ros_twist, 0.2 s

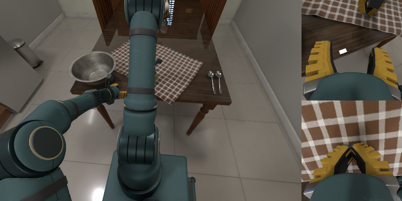R 61 -660 775, -11 -17 -98, -85 53 0, 0. L 209 -504 841, -41 -72 -56, -87 49 1, 63. Head -85 56. Camera 16 -71 1404, 5 -56 -83, -100 -9 0

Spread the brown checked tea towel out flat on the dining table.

right_twist: {linear: {x: 0.002, y: -0.001, z: -0.002}, angular: {x: 0.00, y: 0.00, z: 0.00}}
right_gripper: {position: 0.000}
left_twist: {linear: {x: 0.000, y: 0.000, z: 0.000}, angular: {x: 0.00, y: 0.00, z: 0.00}}
left_gripper: {position: 0.062}
head: {pan: 0.00, tilt: 0.00}
